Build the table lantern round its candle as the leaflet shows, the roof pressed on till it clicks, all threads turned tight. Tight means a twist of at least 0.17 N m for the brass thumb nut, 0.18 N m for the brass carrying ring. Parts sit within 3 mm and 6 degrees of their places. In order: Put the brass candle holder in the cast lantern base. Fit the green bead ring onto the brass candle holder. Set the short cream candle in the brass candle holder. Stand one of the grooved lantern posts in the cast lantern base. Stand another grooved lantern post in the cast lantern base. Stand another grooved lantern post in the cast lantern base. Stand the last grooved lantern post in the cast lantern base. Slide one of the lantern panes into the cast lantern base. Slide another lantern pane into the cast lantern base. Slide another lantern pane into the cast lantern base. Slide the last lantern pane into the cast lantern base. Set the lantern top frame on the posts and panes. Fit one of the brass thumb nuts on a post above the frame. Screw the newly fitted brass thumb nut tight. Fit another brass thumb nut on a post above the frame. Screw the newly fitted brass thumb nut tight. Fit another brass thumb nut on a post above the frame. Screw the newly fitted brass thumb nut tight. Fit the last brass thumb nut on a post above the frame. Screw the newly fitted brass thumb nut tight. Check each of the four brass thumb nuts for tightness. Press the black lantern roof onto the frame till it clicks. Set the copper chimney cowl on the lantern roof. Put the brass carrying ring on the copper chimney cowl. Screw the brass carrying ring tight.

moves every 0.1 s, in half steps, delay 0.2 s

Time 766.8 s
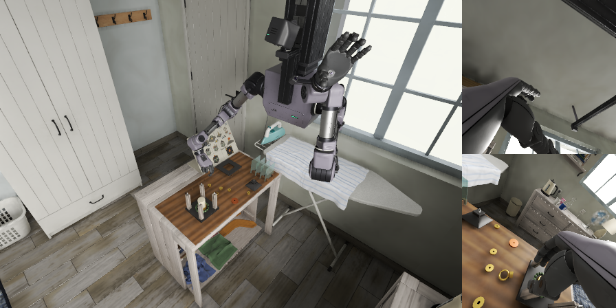C537 R464776566500600497567498425034t515522624i523571625m505572626r489540566l473538559e497700631 L561549408476475406462591485096t515512623i526395624m505394625r484394622l460398603e589662439

B478540428
B480538432
B482534439
B485528449
B488520461
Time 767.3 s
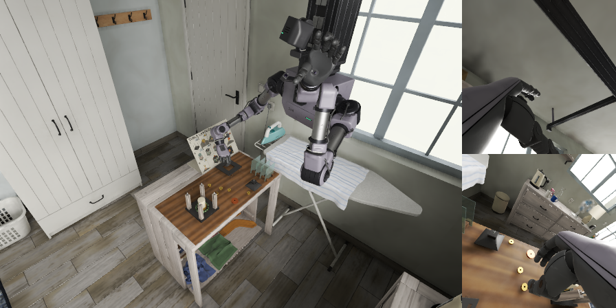C537 R493776590499600498545498411034t515522624i523571625m505572626r489540566l473538559e542700645 L546549412453475416460592495096t515512623i526395624m505394625r484394622l460398603e580662435

R498500500 B492512476
hold
hold
hold
hold
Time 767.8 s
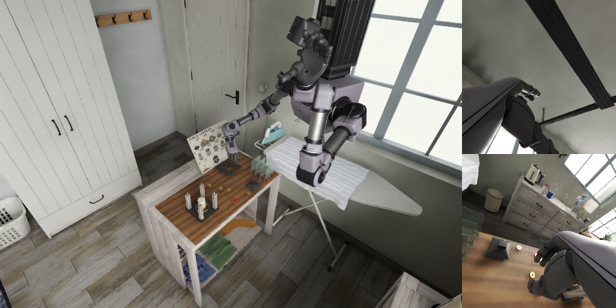C537 R505776597499600498536498407034t515522624i523571625m505572626r489540566l473538559e564700647 L540549415444475421460592499096t515512623i526395624m505394625r484394622l460398603e576662434

hold
R504500504500510500500t500501500i500498500m500497500
R512500508500522500500t500504500i500495500m500494500
R524502518500540500500
R534504521500558500500t500504500i500495500m500494499
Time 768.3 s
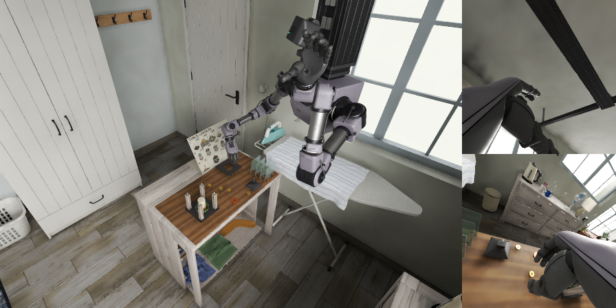C537 R505776597499600498531499405033t515523624i523570625m505570626r489540566l473538559e564699648 L540549415444475421460591499096t515512623i526395624m505394625r484394622l460398603e576662434

R540506527500572500500t500503500i500495500m500495499
R545506529500580500500t500503500m500497500
R547504531500582500500t500503500
R547504529500582500500t500503500
R544504527500580502500t500505499i500497499m500497499
